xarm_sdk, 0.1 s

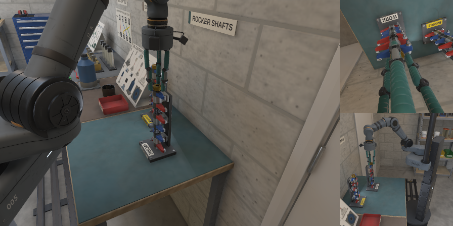R 371 455 300, 0 0 -100, -83 55 0, 37. Base. Camera 428 -250 608, -1 86 -51, 100 3 3
arm.set_servo_cartesian([370.9, 454.9, 299.9, 179.8, 0.2, -123.5])
arm.set_gripper_position(248)
base.move(0.0, 0.0, 0.0)

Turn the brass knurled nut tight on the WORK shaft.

arm.set_servo_cartesian([370.9, 454.9, 299.9, 179.8, 0.2, -101.0])
base.move(-0.1, 0.1, 0.0)
